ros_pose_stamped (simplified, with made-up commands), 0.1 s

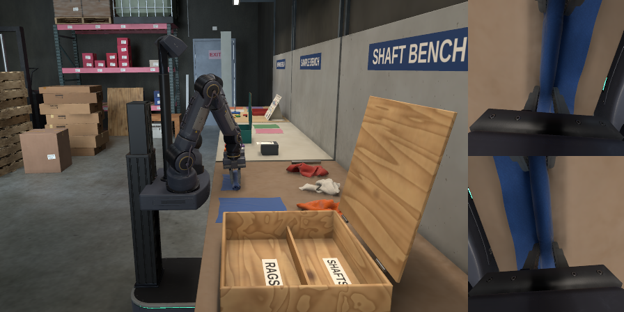R 314 -64 825, 6 0 -100, 100 0 6, 26. L 314 77 825, 6 0 -100, -100 -1 -6, 26. Base. Camera 295 -1817 1374, 1 97 -23, 100 -1 -1
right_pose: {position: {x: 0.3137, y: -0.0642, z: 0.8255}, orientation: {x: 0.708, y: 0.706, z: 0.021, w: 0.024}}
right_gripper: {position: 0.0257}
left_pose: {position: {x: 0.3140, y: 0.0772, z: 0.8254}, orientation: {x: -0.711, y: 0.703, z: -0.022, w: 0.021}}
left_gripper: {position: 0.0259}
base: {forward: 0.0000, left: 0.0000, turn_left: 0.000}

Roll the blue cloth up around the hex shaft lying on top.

right_pose: {position: {x: 0.3100, y: -0.0655, z: 0.8257}, orientation: {x: 0.704, y: 0.702, z: 0.072, w: 0.077}}
right_gripper: {position: 0.0000}
left_pose: {position: {x: 0.3112, y: 0.0785, z: 0.8257}, orientation: {x: -0.707, y: 0.699, z: -0.072, w: 0.077}}
left_gripper: {position: 0.0000}
base: {forward: 0.0000, left: 0.0001, turn_left: 0.000}
